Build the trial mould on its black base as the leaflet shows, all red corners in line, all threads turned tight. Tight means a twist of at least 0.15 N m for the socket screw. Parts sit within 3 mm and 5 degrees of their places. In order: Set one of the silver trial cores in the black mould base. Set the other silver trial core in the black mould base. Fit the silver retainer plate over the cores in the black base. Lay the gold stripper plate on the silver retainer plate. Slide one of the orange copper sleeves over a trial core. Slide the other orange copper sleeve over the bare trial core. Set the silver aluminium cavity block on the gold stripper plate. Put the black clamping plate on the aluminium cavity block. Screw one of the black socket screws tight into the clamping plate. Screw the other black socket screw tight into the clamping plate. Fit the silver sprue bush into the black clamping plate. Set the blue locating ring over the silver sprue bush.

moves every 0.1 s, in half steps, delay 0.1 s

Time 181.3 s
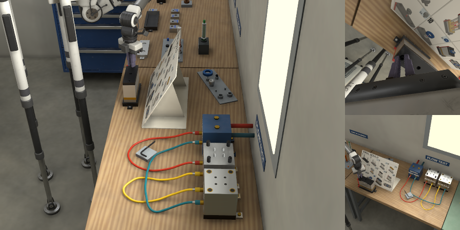C537 R444776720499600501575501434012e474700803

R500500500500588500500e514534503
R500500500500608500500
R500498500498612499500
R503498499498614499500e512540499
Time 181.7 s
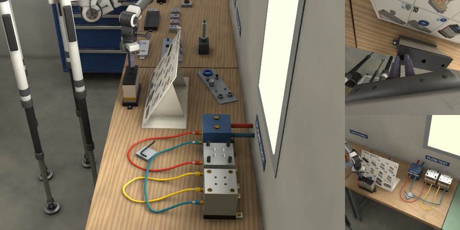C537 R444776720499600500532501405012e476706804

R501498498500614500500
R501498498500614500500
R501498498498612499500
R501498498498612499500e509538500
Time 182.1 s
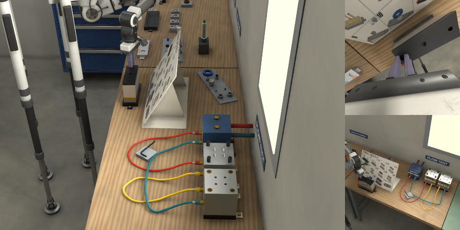C537 R444776721499600501452500412012e478714803

R501498498499614502500
R499498497499614502500
R499498497498612499500
R499498497497612501500
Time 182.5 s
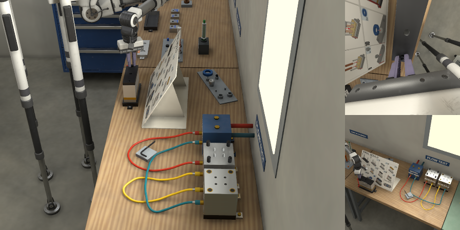C537 R445776721499600501403499476012e480721803

R499498497499614502500e505536494
R499498497499614502500
R497498496499614502500
R497498496499614502500
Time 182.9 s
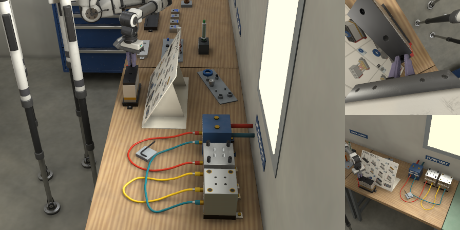C537 R445776721499600501416499555012e481727802

R497498496499614502500
R496498498499612502500e499490502
R496498498500612500500
R496498498500614500500
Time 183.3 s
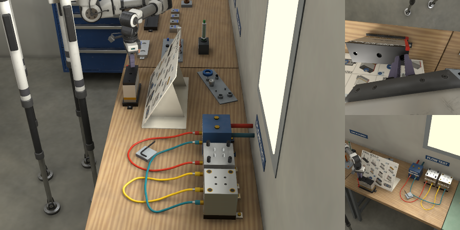C537 R445776720500600501483499599012e481729801

R496498498499614502500e501510498
R496498498501614503500e499484502
R497498501500614500500
R497498501500614500500
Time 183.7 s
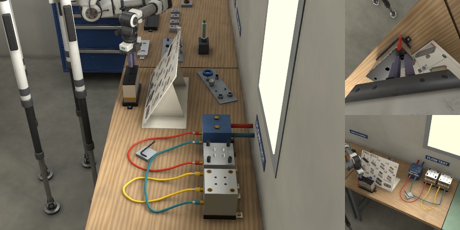C537 R445776720500600501561500579012e481729801

R497498501500612500500
R497498501500612500500
R497498501500606500500
R499498502500568500500
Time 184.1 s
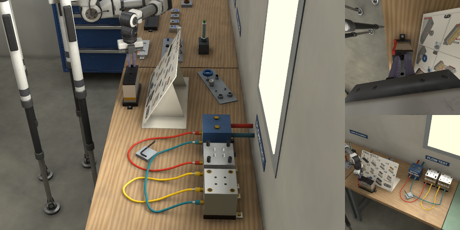C537 R445776720500600500600500509012e481732801

R499498502500526500500
hold
hold
R500498500502500501510
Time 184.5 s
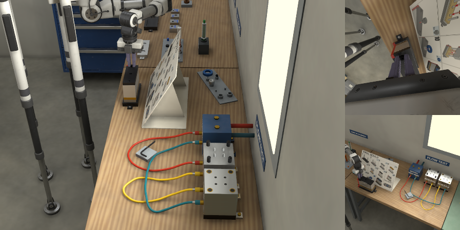C537 R445776720500600500598500479012e481734801

R500498500502500501509
hold
hold
hold
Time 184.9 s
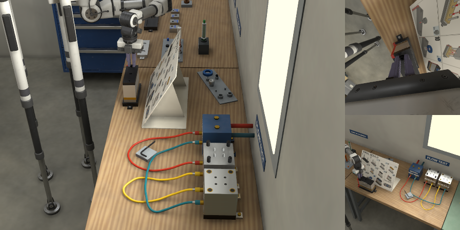C537 R445776720499600500598501478017e481734801

hold
R500500500500492500500
R500500500501452498500
R499500502501410498500
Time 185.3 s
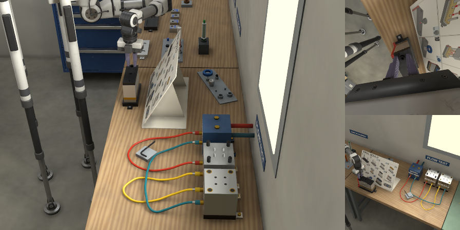C537 R445776720499600501598501481021e481733801

R499500502500390500500
R500502500500386500500
R500502500500384500500
R500500500500382500500e497478505
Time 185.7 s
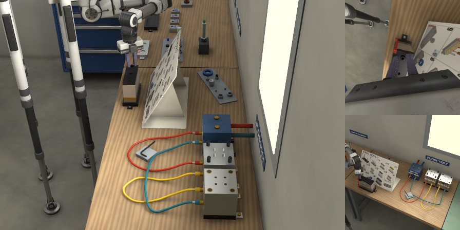C537 R445776720500600501586500550021e481728801

R500498500500384500500
R500500500500384500500
R500500500500384500500
R500500500500384500500
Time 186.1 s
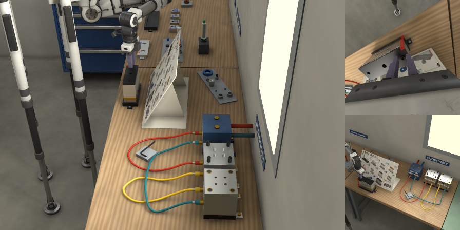C537 R445776720500600501519499598021e480723802

R500498500500384500500e495476504
R500500500500384500500
R500500500500384500500
R500500500500384500500
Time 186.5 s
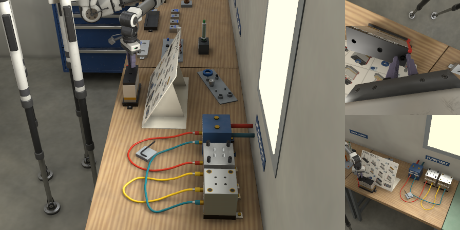C537 R445776720499600501439499579021e479717803

R500500500500384500500
R500500500500384500500
R500500500500384500500
R500500500500384500500e496488503
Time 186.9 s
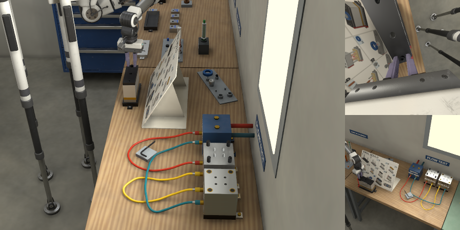C537 R445776720499600501400499507021e477709804

R500500500500384500500e502504501
R500500500500384500500
R498500499501384498500e501500498
R498500499501384498500e501502498
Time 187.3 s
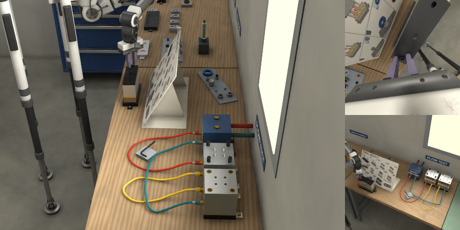C537 R445776720499600500428499430021e476706804

R500500500500386500500e500502500
R502500501500392500500e502506501
R500500500500430500500
hold
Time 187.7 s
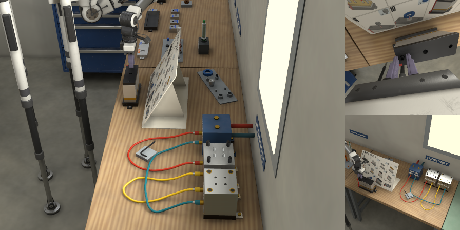C537 R445776720500600500502500400021e476707804

hold
R500500500500500500500
hold
R500500500500500500479
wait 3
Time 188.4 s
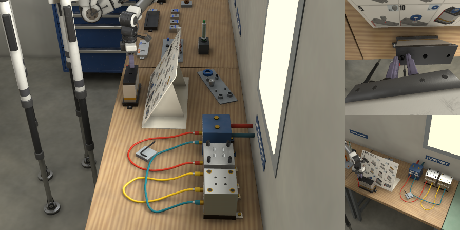C537 R445776720500600500514500401021e476707804

hold
hold
R498500499500508500500
R498500499500546500500
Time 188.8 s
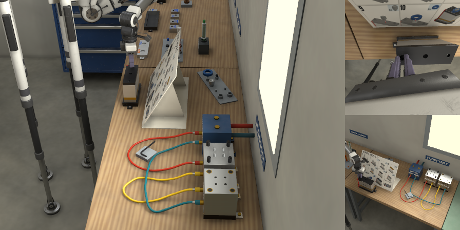C537 R445776720500600500514500401012e476707804

R500500500500586500500
R500500500500606500500e513544498
R500500500500612500500
R499500497499612502500
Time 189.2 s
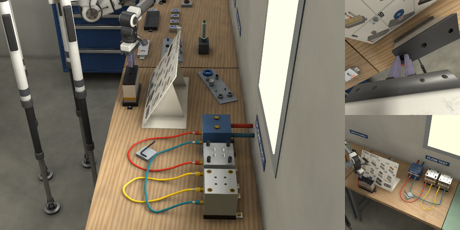C537 R445776720500600500455500411012e478712804

R499500497499610502500
R499500497500610500500
R498500499500608500500
R498500499499590502500
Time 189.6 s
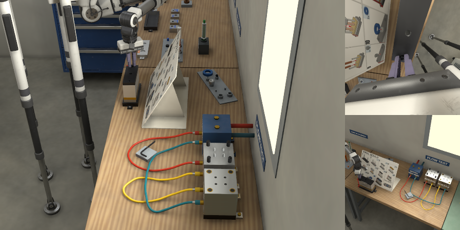C537 R445776721500600501404500471012e479719803

R498500499499570502500e504524497
R499500497500558500500
R499500497500556500500
R499500497499556502500
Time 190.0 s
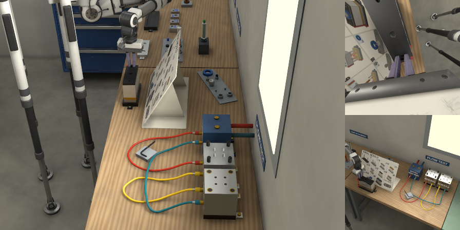C537 R445776721500600501402500522012e480723802

R498500499499556502500
R498500499499554502500
R498500499499556502500
R498500499499556502500e502522496
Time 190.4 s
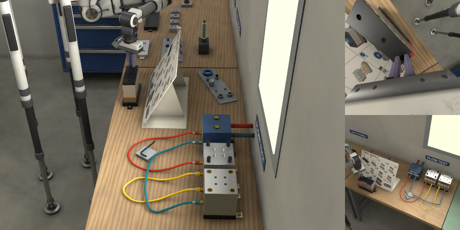C537 R445776720499600501419499559012e481726802

R498500499500556500500
R500500500500554500500
R500500500500556500500
R500500500500556500500
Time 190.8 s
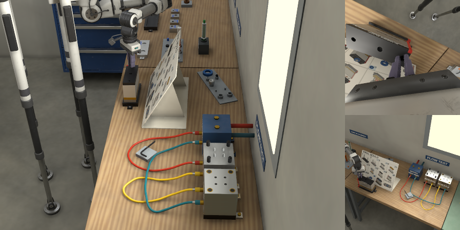C537 R445776720499600500449499586011e481729801

R500500500500554500500
R500500500500498500500
hold
hold
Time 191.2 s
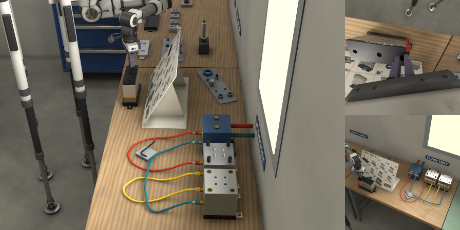C537 R445776720499600500463499593011e481730801

hold
hold
R500500500500504500500
R500500500500510500500
R500500500500514500500
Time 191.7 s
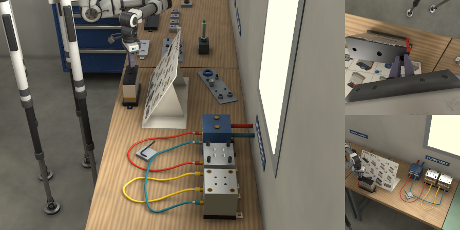C537 R445776720499600500464499593010e481730801

R500500500500512500500
R500500500500508500500
hold
hold
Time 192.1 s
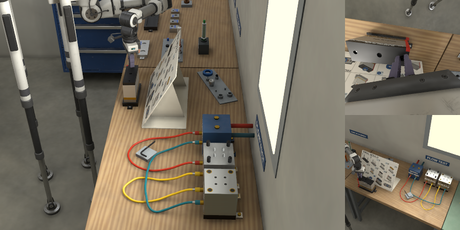C537 R445776720500600500470499595011e481730801

R500500500500502500519
hold
hold
hold
hold
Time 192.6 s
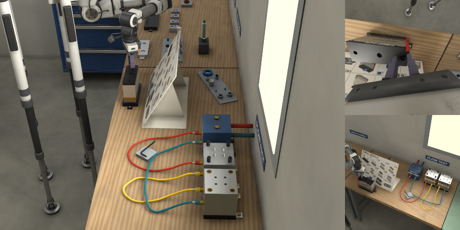C537 R445776720500600500470499596030e481730801

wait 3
R500498500
R500488500
R504474500500498500500
R520462501500492500500e494456515
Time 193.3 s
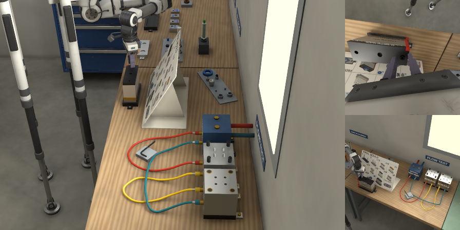C537 R445774720499600500471499596030e481730801

R538452504498484499500e488438527
R559442508497476496500e488452536
R575436508494470495500e487466538
R588432508489464492500
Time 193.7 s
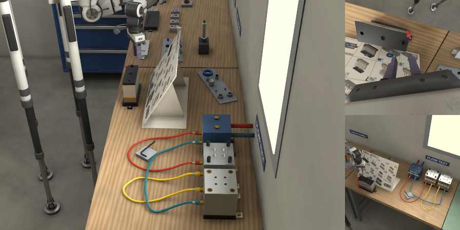C537 R454763722501600499458501591030e479720806

R596428507484460487500
R601428510481456481500
R604430509477454479500
R606434508475452478500
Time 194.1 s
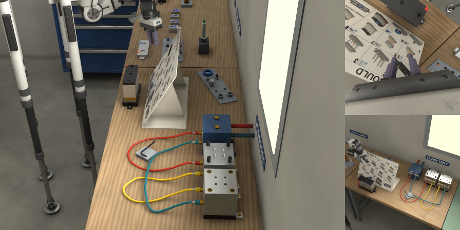C537 R474749724513598489434517573030e475713816

R609436507476452481500
R611446508478452486500e490488515
R613462509481452490500e496496507
R609490512484452496500e502506501
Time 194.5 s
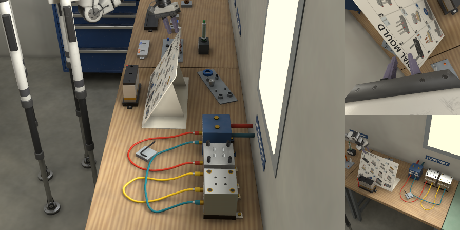C537 R498736726530593481416535542030e472709822

R604520514486454502500
R595552516489454508500
R587574519491452513500
R577588520495452522500
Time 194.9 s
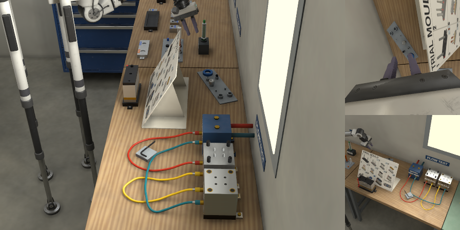C537 R519742729533593484407535507030e473712821

R570596521499452529500
R565598523504454531500
R559600522506454532500
R554602522507456531500
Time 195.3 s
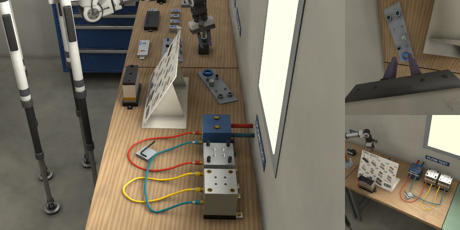C537 R534762734517598493405515474030e477720815

R551602520505460525500
R541594517504466518500
R534584513503472511500
R525568509503478506500
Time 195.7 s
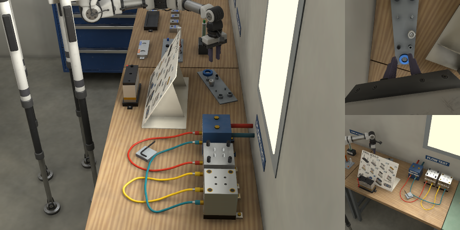C537 R543782738501600499414500448030e481729804

R518554505503484504500
R510540503500490500500
R505528503500492500500
R502518501500496500500
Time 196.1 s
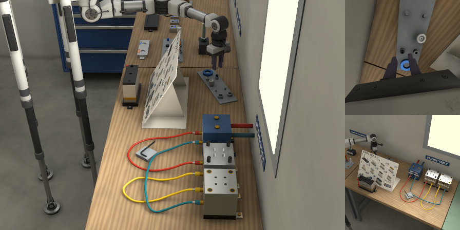C537 R546793739498600500421499439030e481735800

R501510498
hold
R500500500
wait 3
R498514499
